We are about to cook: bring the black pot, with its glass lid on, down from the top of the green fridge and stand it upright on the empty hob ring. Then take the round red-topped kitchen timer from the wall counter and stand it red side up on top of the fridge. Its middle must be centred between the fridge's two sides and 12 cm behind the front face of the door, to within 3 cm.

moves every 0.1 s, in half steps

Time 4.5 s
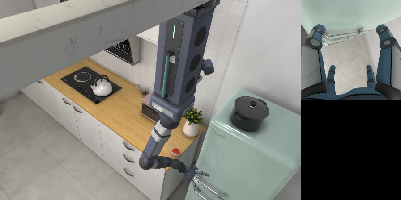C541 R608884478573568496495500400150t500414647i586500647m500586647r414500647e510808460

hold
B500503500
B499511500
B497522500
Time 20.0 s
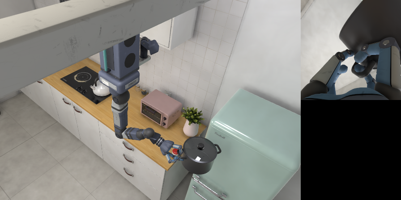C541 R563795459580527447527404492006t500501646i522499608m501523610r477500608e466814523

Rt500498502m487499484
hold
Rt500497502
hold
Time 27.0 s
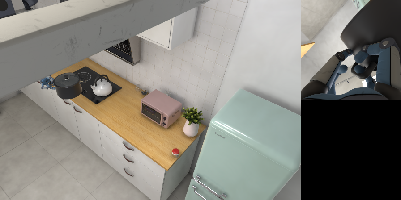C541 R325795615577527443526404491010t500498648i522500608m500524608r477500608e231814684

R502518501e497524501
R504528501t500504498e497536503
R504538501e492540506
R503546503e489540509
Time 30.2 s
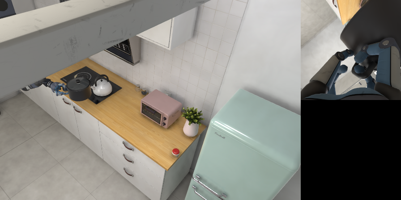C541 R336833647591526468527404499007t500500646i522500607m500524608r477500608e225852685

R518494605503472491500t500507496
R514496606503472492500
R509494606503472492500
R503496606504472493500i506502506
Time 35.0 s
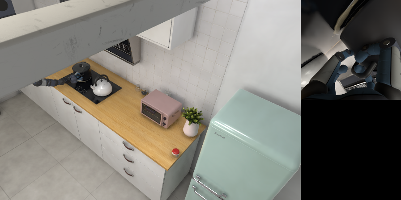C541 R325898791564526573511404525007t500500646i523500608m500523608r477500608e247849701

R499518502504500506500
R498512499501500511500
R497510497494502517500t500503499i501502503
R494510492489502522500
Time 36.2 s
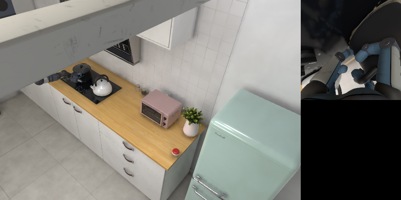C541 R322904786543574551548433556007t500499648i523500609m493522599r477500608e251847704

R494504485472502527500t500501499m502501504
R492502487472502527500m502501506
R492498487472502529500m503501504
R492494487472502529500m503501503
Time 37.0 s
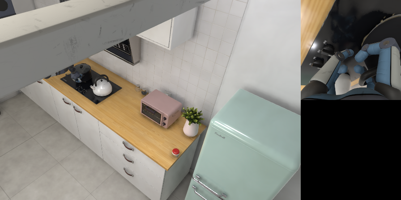C541 R319903779514597519566476571007t500500647i523500608m500523608r477500608e266837717

R499500497497500501500
hold
hold
Rm500500501r500500501
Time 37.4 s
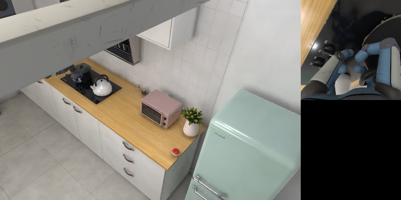C541 R319903779514597518566477571007t500500647i523500608m500523608r477500608e266837718

Rt500488505i503500511m500503511r496500511
Rt500460509i520500531m500520531r480500531
Rt500432504i546500537m500546537r454500537
Rt500430495i555500525m500555525r445500525
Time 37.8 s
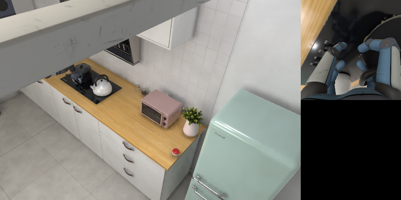C541 R319903779514597518566477571044t500474654i534500631m500534631r466500630e266837718

Ri539500509m500539509r460500509
Rt500478493i522500499m500523499r478500499
Rt500493497m501513497
Rm501511497
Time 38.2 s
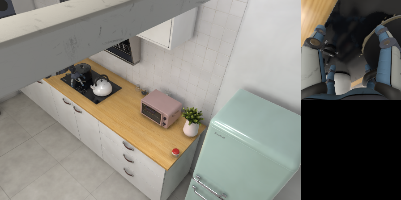C541 R319903778514597518566477571150t500415647i583500647m498581648r417500647e266837718

R500500500503500499500m503510497
R493494489506500494500m504510496
R487488477513498485500m505510496
R484482478522498478500
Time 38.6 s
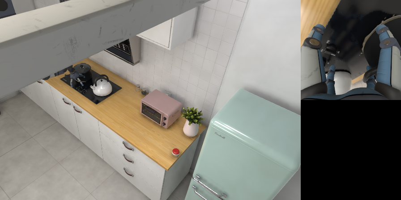C541 R318901776519596522565471570150t500414646i585500647m500589646r415500646e261841713

R490476486530500472500
R497472491533502469500m501501499
R502468488534502467500m500500499
R499456485535502465500m498496501
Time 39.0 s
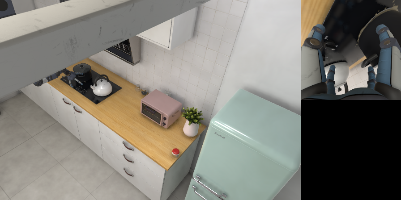C541 R317895774538582543556442560150t500414646i585500647m502591644r415500646e247849699

R492444479534504467500m498495502
R490442467531510477500
R489446452531520489500
R491454432544540508500
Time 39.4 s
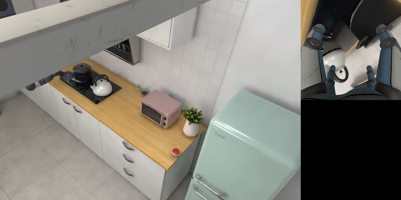C541 R316882767555562556549422539150t500414646i585500647m500587646r415500646e234852685

R491464413555558525500
R490472408560566535500
R490476415563564540500
R488480427562562542500
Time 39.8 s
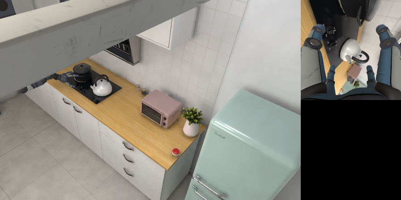C541 R314875748566553553571434477150t500414646i585500647m500587646r415500646e220851674

R484484434561560543500
R483486442562556542500
R484488446561556539500
R483490455563556540500
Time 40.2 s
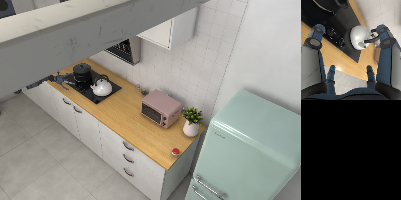C541 R311871735571552547564481425150t500414646i585500647m500587646r415500646e211848669

R483490456563554540500
R484492459563554538500
R483494463564554536500
R484496465561552533500
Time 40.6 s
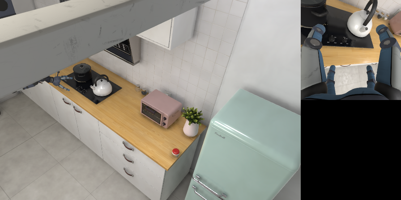C541 R308870727573553543531530410150t500414646i585500647m500587646r415500646e203845667

R485496470556546529500
R491498482534528518500
hold
hold
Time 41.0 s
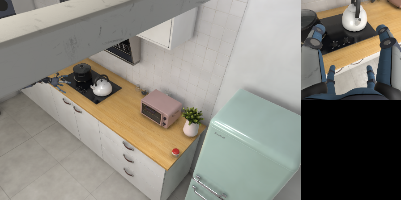C541 R305869721575553540500561420150t500414646i585500647m500587646r415500646e199843666

hold
hold
B500498500
B501494500
B501490500
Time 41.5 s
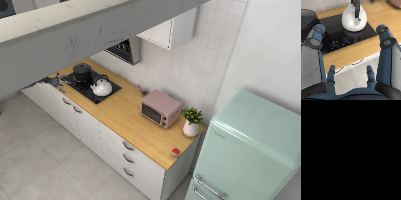C541 R306869721575553540500560420150t500414646i585500647m500587646r415500646e200843665

B502486500
B502482500
B502478500
B503474500
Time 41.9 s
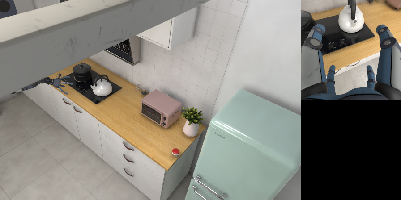C541 R312869716575553540500560420150t500414646i585500647m500587646r415500646e206843661

B504470500
B504466500
B504462500
B504459500
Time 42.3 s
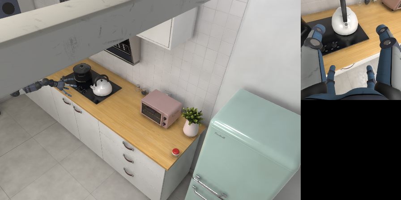C541 R324869708575553540500560420150t500414646i585500647m500587646r415500646e218843652

B505456500
B505453500
B506449500
B506446500
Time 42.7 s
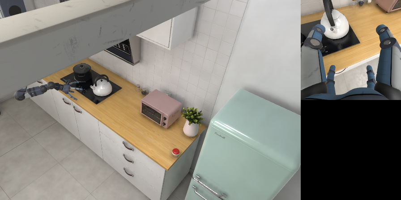C541 R339869697575553540500560420150t500414646i585500647m500587646r415500646e235843640

B506444500
B506441500
B507439500
B508436500
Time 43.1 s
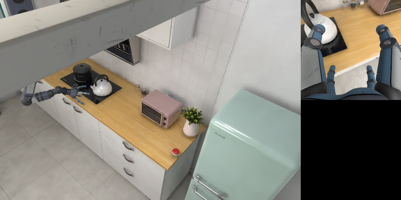C541 R362869680575553540500560420150t500414646i585500647m500587646r415500646e256843625

B508434500
B507433499
B507431499
B508429500
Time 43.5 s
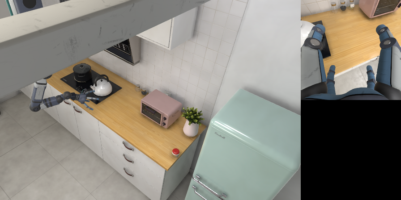C541 R386869663575553539500560420150t500414646i585500647m500587646r415500646e280843607

B508428500
B508428500
B508427500
B509426500
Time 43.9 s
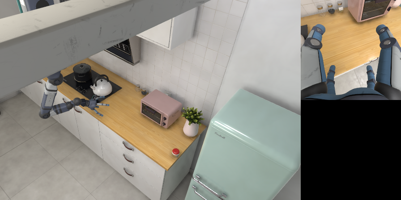C541 R413869644575553540500560420150t500414646i585500647m500587646r415500646e306843589

B509425500
B508425500
B508426500
B508427500
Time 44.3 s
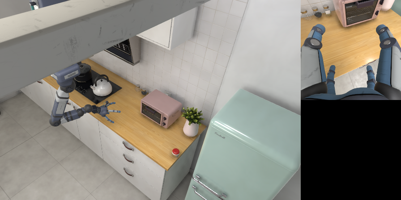C541 R440869624575553539500560420150t500414646i585500647m500587646r415500646e333843569

B508427500
B508427500
B508428500
B508430500
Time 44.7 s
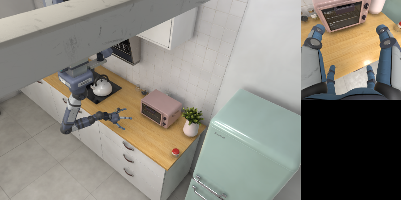C541 R463869608575553540500560420150t500414646i585500647m500587646r415500646e360843550

B508432500
B508434500
B507435500
B507437500
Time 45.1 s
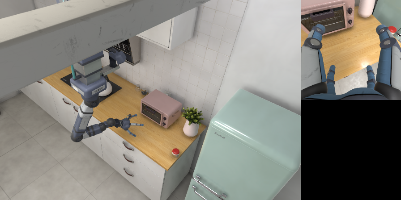C541 R490869588575553540500560420150t500414646i585500647m500587646r415500646e384843533

B507440500
B506442499
B506445499
B506448500
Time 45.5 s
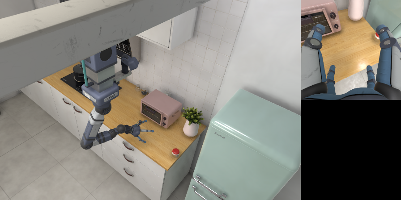C541 R511869573575553539500560420150t500414646i585500647m500587646r415500646e405843518

B506451500
B505454500
B505457500
B504461500
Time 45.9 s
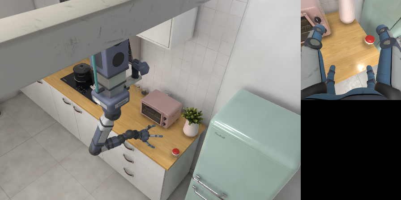C541 R528869561575553539500560420150t500414646i585500647m500587646r415500646e422843506

B504464500
B504468500
B503472500
B502476500
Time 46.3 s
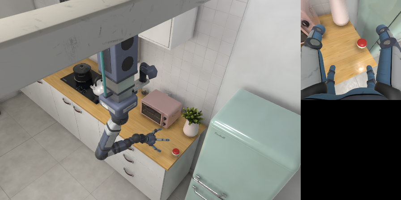C541 R540869552575553539500560420150t500414646i585500647m500587646r415500646e433843497

B502479500
B502483500
B502488500
B501492500
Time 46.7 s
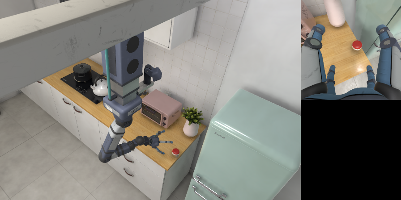C541 R546869548575553539500560420150t500414646i585500647m500587646r415500646e439843493

hold
hold
hold
hold
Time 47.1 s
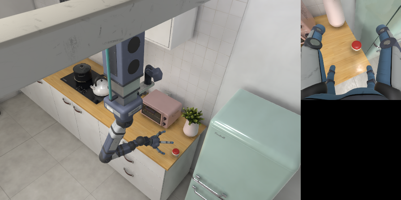C541 R546869547575553539500560420150t500414646i585500647m500587646r415500646e440843492

hold
R516516503499502502500t500502500i498500500m500497500r502500500
R534532505t500506500i495500500m500494500r506500500
R550546508499504502500t500509500i492500500m500491500r509500500
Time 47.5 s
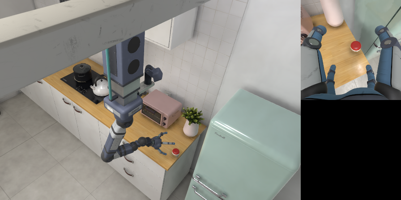C541 R550872548575553539499560420150t500416647i583500647m500583647r417500647e443845495

R558558509499506504500t500510500i490500500m500490500r510500500
R563558508496506505500t500510500i490500500m500490500r510500500
R558554504496506505500t500507500i496500500m500495500r504500500
R546546502499504504500t500505500i496500500m500495500r504500500
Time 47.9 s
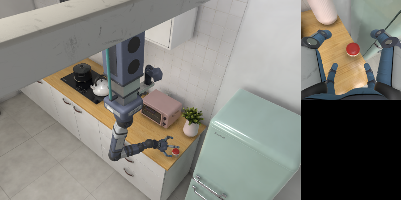C541 R564886550575557534493558419126t500430647i572500647m500572647r429500647e455849501

R533532502499504502500t500497501i495500501m500494501r506500501
R516516501t500508502i477500501m500477501r523500501
Rt500499500i500500499m500499500r501500500
Rt500501499i503500499m500503499r497500499
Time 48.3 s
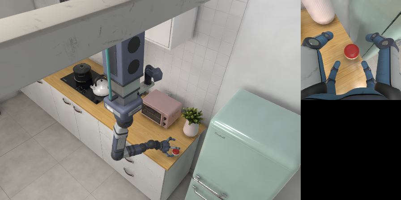C541 R568889550575557533491558419113t500432648i562500648m500561648r439500648e459850503

Ri510500499m500511499r489500499
Rt500500499
hold
hold
hold
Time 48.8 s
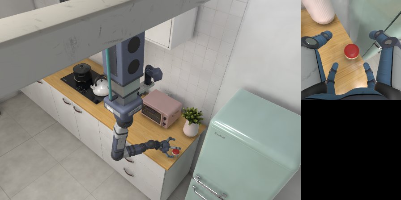C541 R567889550575557533491558419121t500431647i568500647m500569647r431500647e459850503

R513516504t500503500m500499500r501500500
R528534509t500504500i497500500m500496500r504500500
R538540513t500507500i496500500m500495500r505500500
R535538514t500501500i500500499m500500499r500501500
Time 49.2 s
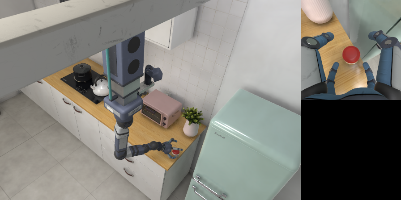C541 R574896552575557533491558419113t500437647i566500647m500565647r435500647e464851505

R534532513t500502500i499500500m500498500r502500500
R530528512i496500500m500495500r504500500
R526524511t500502500r504500500
R522520509t500503500i496500500m500495500r504500500
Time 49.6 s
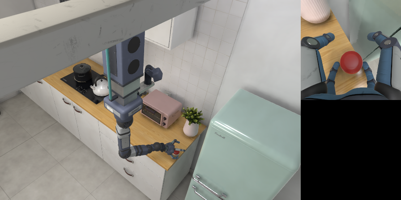C541 R580902555575557533491558419108t500438647i563500647m500561647r438500647e472852508

R513512506t500503500i496500500m500495500r504500500
R504506501t500504500i496500500m500495500r504500500
R496504499t500502500i496500500m500495500r504500500
R496504499t500503500i495500500m500495500r505500500
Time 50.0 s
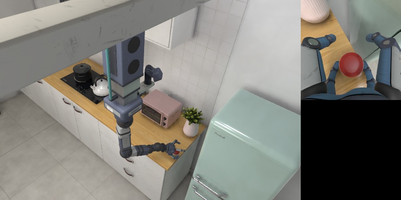C541 R581904555575557533491558419099t500441647i559500647m500556647r442500647e474852509

R496504499t500506500i495500500m500495500
R498504499t500503500i495500500r505500500
Rt500503500i495500500m499501500r504500500
Ri498500500m499498500r502500500
R500500500t500505499i494500499m499493499r506500499
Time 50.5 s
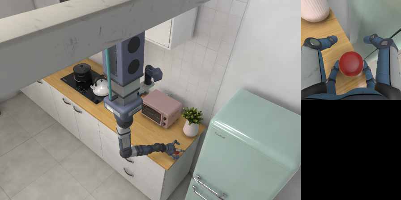C541 R580904555575557533491558419092t500446647i553500647m501553647r447500647e474852509

Rt500508499i489500498m499486498r511500498
Rt500510499i485500498m499483498r515500498
Rm499485498r514501498
Rt500501500i499500500m497492499r508503499
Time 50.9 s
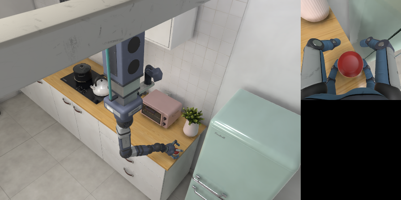C541 R580905555575557533491558419076t500455646i541500645m503546646r452496646e474852509

Rt500498501i506500502m496500501r502504501
Rt500500501i504500502r500505501
Ri498500501m496496500r503504500
Rt500505499i490500498m497489498r511502498
